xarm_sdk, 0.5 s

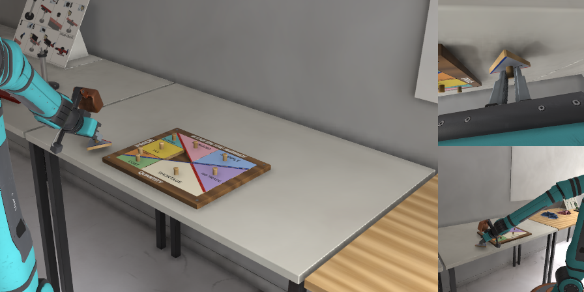R 426 443 43, 63 42 -65, -56 83 0, 12. Base. Camera -124 -1105 776, 48 76 -43, 85 -53 1
arm.set_servo_cartesian([426.4, 443.0, 43.0, -179.9, 49.3, -146.0])
arm.set_gripper_position(96)
base.move(0.0, 0.0, 0.0)

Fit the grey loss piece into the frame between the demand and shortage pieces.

arm.set_servo_cartesian([482.9, 377.5, 94.0, -180.3, 49.2, -160.8])
arm.set_gripper_position(0)
base.move(-0.1, 0.0, 0.0)
